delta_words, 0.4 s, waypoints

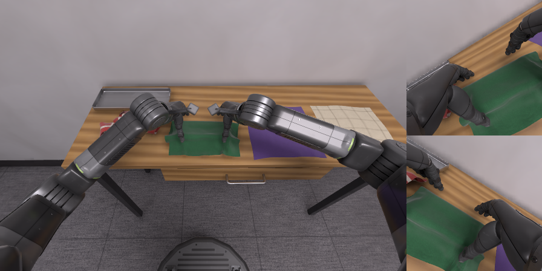R 68 494 428, -21 98 5, -6 -7 100, 96, tips 15 -12 123, 21 106 124, 4 106 125, -12 107 122, -28 104 102. L -70 495 429, 21 98 5, -5 7 -100, 96, tips 15 13 123, 21 -104 125, 4 -106 125, -13 -107 121, -28 -103 103. Base. Head 0 50. Camera 1378, 0 79 61, 100 0 0

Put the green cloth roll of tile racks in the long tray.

R left 2 down 35 away 1 tipaway 5 cw 1 tipleft 1t500500500i500500500m500500500r500500500l500500500 L right 2 down 35 away 3 tipaway 5 ccw 1t500500500i500498499m500500500r500500500l499499499 B500500500
